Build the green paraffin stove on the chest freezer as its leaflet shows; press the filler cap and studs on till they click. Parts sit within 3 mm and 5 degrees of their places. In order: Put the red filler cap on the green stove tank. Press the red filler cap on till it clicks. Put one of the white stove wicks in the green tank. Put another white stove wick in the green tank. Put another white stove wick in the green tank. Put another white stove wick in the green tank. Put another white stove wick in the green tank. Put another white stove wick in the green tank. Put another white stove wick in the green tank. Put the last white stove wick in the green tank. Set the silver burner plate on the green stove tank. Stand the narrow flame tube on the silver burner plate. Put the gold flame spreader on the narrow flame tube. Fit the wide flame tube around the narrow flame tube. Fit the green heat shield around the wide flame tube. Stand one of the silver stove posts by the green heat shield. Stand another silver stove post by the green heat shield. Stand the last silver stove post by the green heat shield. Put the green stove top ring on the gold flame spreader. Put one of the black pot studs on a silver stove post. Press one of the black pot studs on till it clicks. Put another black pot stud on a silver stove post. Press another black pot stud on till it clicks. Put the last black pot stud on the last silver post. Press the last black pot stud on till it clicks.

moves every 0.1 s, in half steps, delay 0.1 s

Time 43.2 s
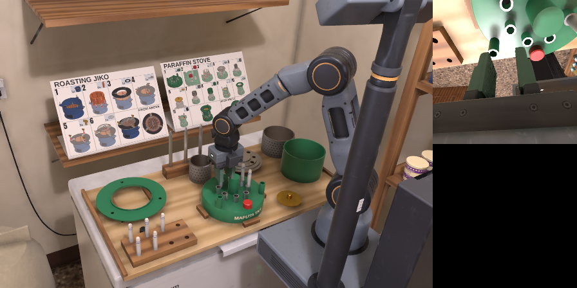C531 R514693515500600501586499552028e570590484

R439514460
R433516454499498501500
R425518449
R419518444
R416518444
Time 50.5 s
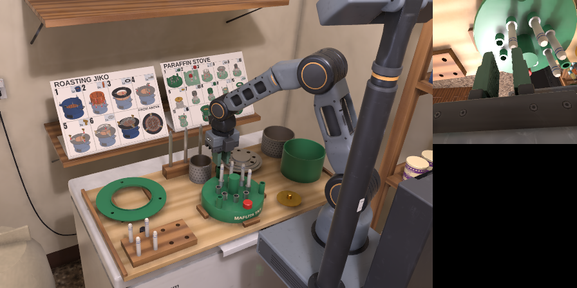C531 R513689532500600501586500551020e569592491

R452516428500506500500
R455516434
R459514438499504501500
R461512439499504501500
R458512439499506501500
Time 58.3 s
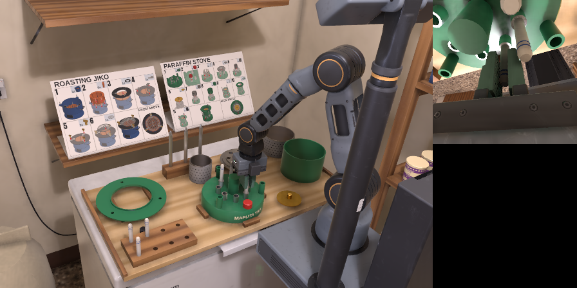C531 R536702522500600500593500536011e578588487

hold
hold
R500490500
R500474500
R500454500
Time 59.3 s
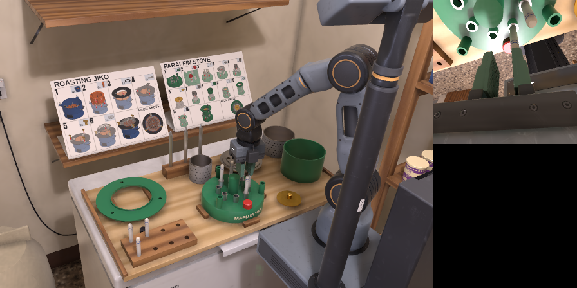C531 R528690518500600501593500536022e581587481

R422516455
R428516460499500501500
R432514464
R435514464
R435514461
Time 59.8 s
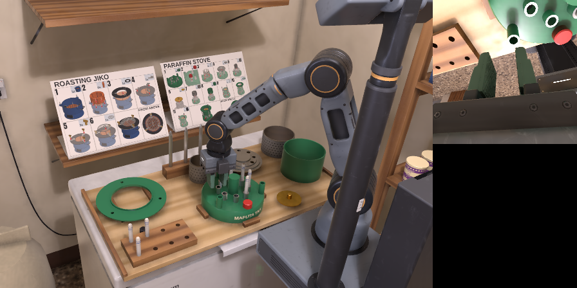C531 R508693507500600500593500536028e568591482

R432514462
R425516460
R415518454
R408520450
R405520447
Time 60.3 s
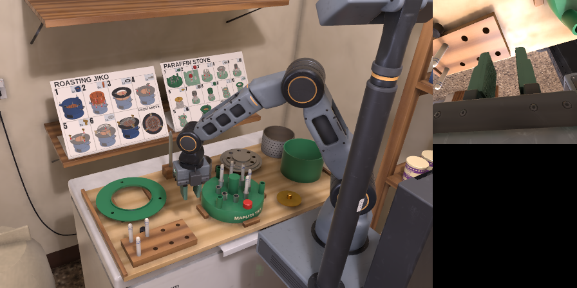C531 R487697495500600500593500536028e552600480

R409518448
R410518450
R423516459
R447512472
R468504484499500501500
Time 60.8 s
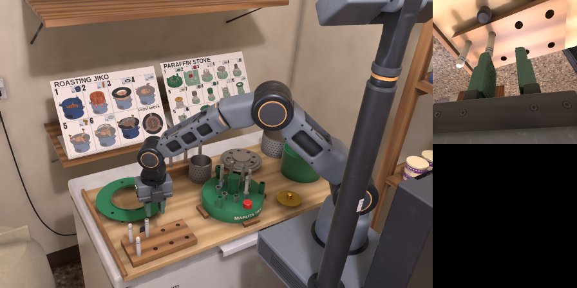C531 R464702483500600500593500536028e537613476

hold
R499500499
hold
hold
R501512501
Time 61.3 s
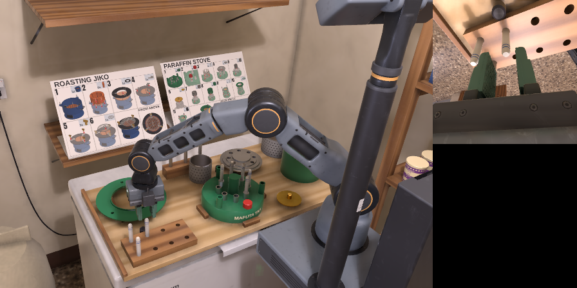C531 R461702481499600500593501536028e537614475

R501526501
R501540501
R501548501
R501542501
R501530501
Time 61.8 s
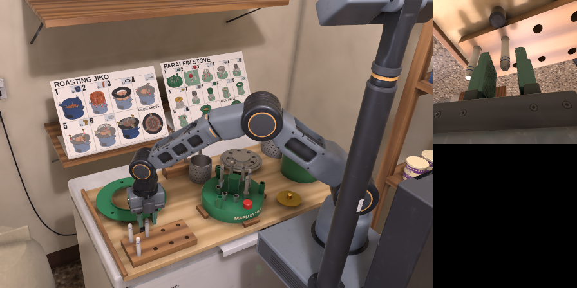C531 R462712481499600500593501536028e533618476

R501516499
hold
R500500500
R500498500500500500480
hold
R500500500
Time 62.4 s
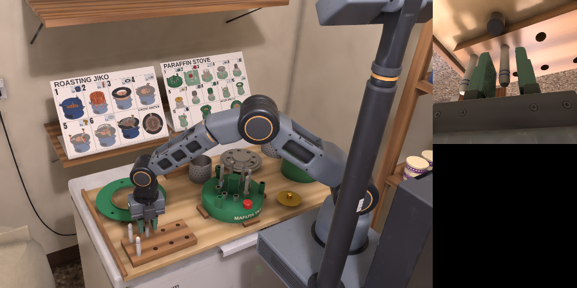C531 R462714481499600500593501536028e533619476

hold
hold
hold
hold
hold
R500496500500500500496
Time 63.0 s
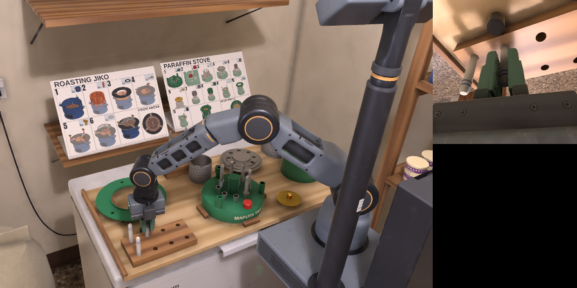C531 R462715481499600500593501536011e533619476

R500482500
R501466501
R506448505
R515438514
R538448535
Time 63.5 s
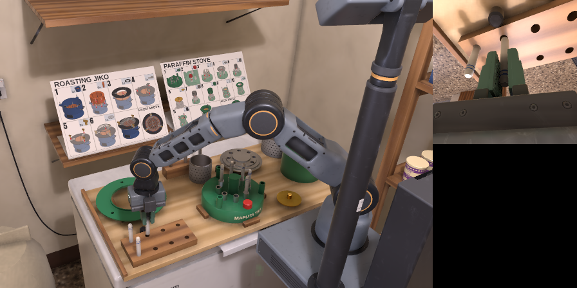C531 R463704483499600500593501536011e537613476

R564466557
R578478569
R578480572
R576480571
R578480569
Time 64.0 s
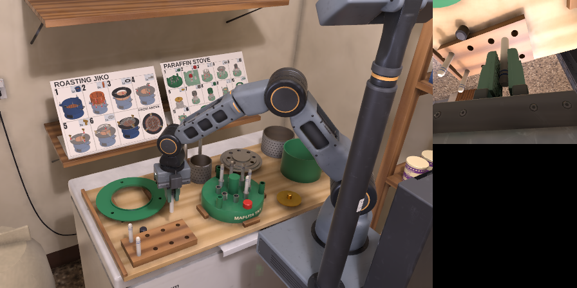C531 R482697500499600500593501536011e551601483

R578480569
R576480571
R578480572
R578482569
R575484567
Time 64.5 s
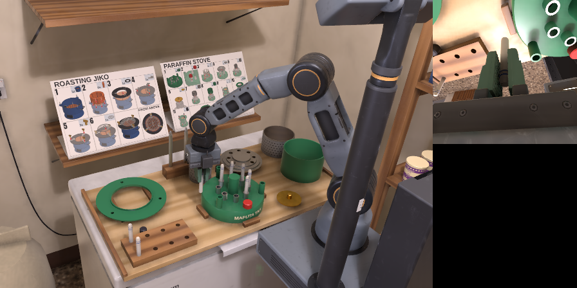C531 R504692519499600499593501536011e565593487

R566488561
R543506542
R518522519
R504520504
R500508500
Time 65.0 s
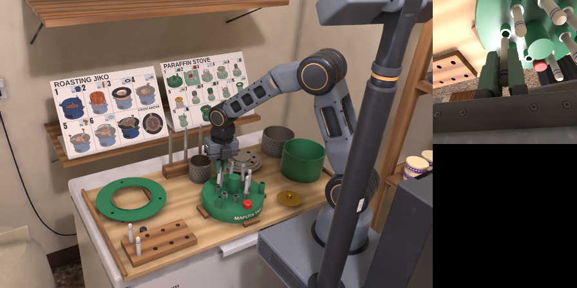C531 R513694528500600500593501536011e569592490

hold
hold
R500500500
hold
R501508501503500500500
R500516503
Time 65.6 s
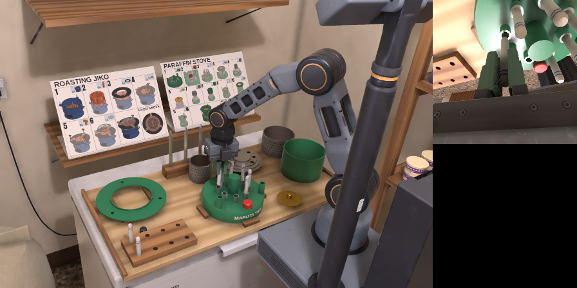C531 R513694528499600500593501536011e569592490

R500522500
R500524500
R500528500
R500528500
R500518500
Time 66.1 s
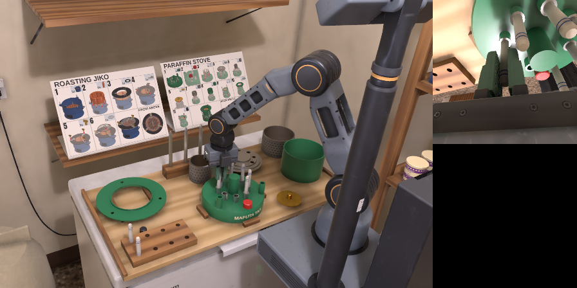C531 R513701528500600501593500536011e565595493

hold
hold
R500500500500500500510
R500500500500500500509
hold
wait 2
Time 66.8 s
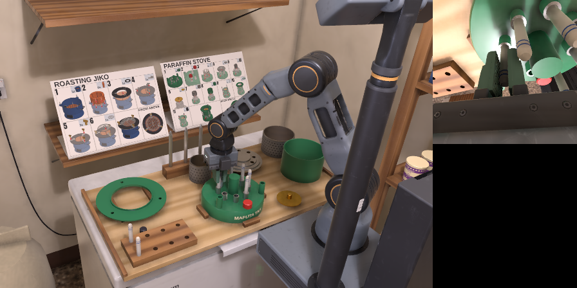C531 R513702528500600501593500536017e565595493

hold
R500498500
R500484500
R500464500
R500442500
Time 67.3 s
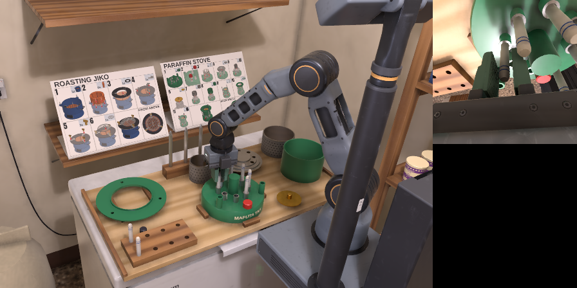C531 R513698528500600501593500536020e567594492

R495434493500500500508
R472456466
R447488437
R438510426
R439516427
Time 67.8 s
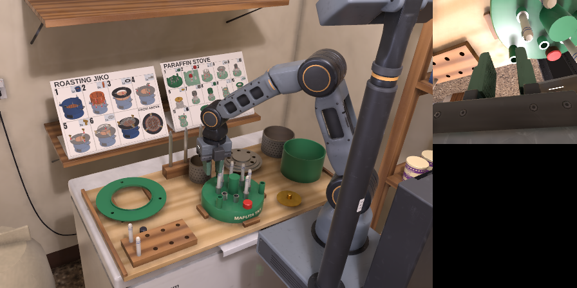C531 R504690517500600501593500536028e567592486

R447516434
R450514440
R453514442
R454514441
R450514440
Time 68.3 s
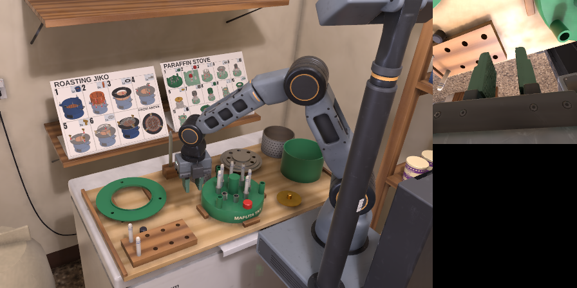C531 R490694500500600501593500536028e558596481

R447514437
R442516430
R436518422
R432518418
R430518416
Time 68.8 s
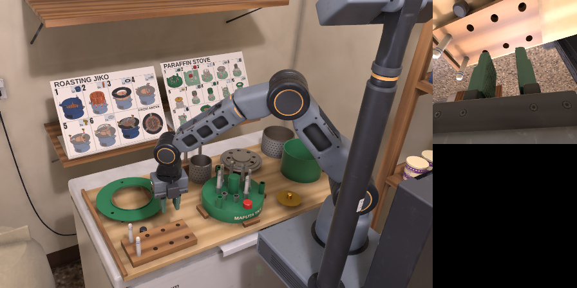C531 R474698480500600501593500536028e546604474

R433518419497500500500
R439518424
R454514444
R469508463
R484502482
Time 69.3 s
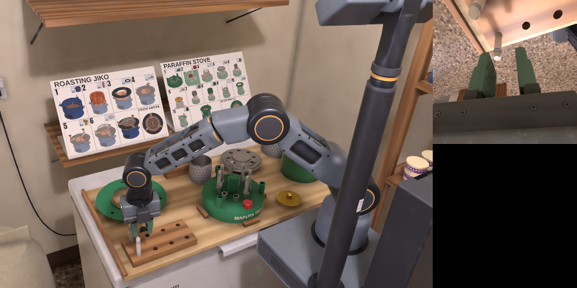C531 R459702463500600501593500536028e535616467

hold
hold
R501500501
R500502500
R499512501
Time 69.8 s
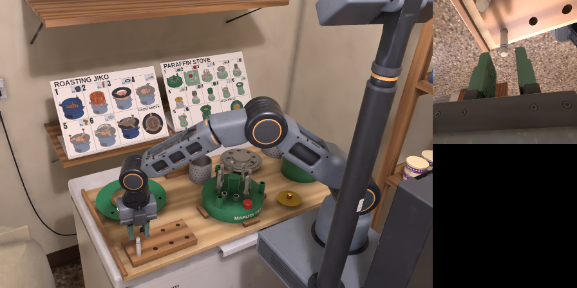C531 R459703462500600500593500536028e535616467

R499524501
R500538503
R500548503
R500542500
R500532500
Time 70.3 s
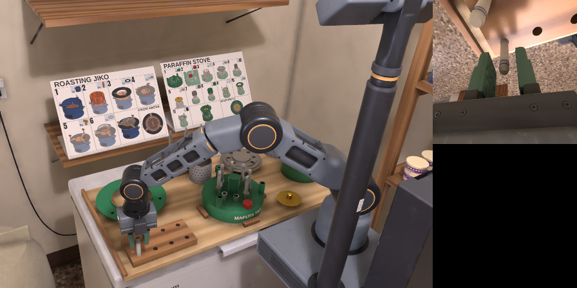C531 R459712462500600500593500536028e532621467

R500516500
hold
hold
R500498500500498500480
hold
hold
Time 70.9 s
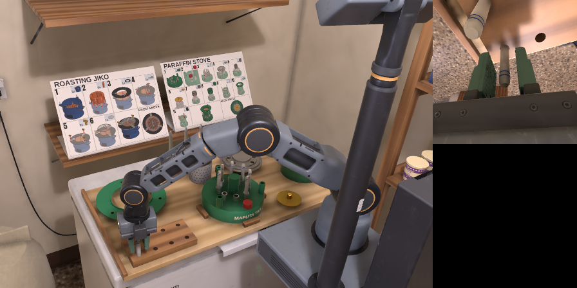C531 R458714462500600500593500537028e531622466

hold
hold
hold
R500498500
R500482500500500500496
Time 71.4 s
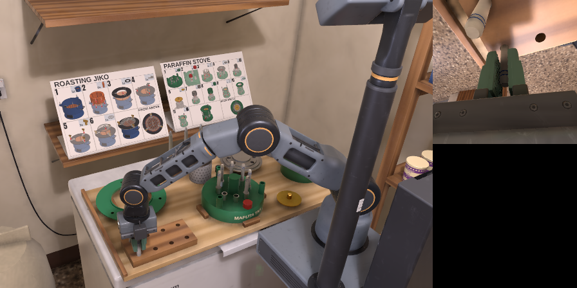C531 R458714462500600500593500537011e531622466

R501462501
R512444508
R523436519
R550448541
R574466558500498500500
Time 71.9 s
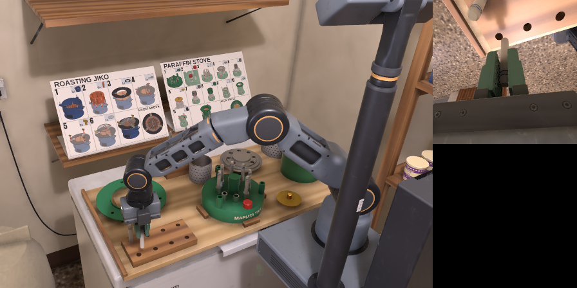C531 R464701467500600500593500537011e539611469

R586476569500496500500
R588478570
R588478570501496499500
R588476570
R588476570500496500500
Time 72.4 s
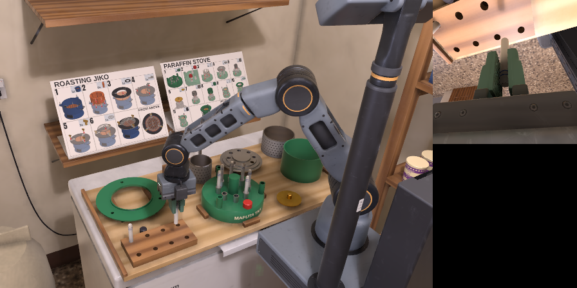C531 R487695486499600500592501540011e556596476

R588478570
R588478570501498499500
R588480570501496499500
R586486572
R586494572501496499500
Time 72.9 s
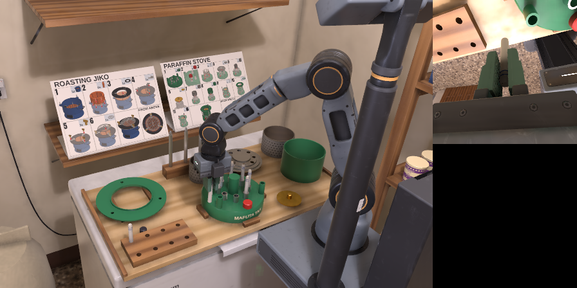C531 R511689504499600500590501543011e574588480

R585500570
R577506564501498499500
R551520542
R523530519
R507522507
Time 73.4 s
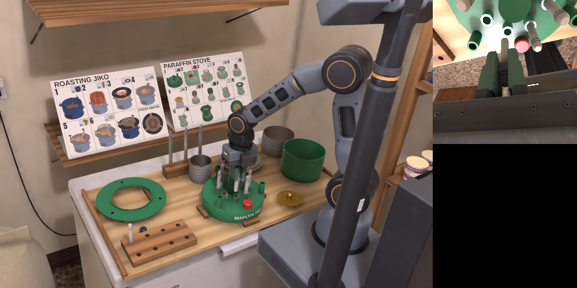C531 R528693517499600500590500544011e580587482

R502506504500498500500
R501500501
hold
R499502499
R499508499
R497516500501502499500
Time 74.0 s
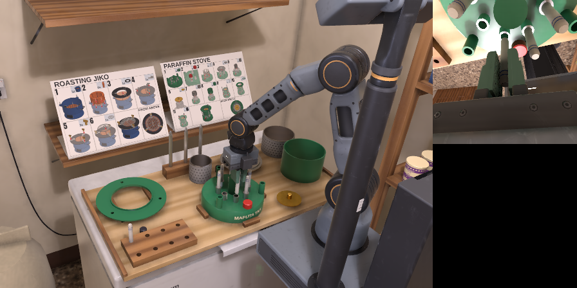C531 R528694518499600500589500545011e579587483

R497522500
R500524500
R501528499
R500528500
R500518500
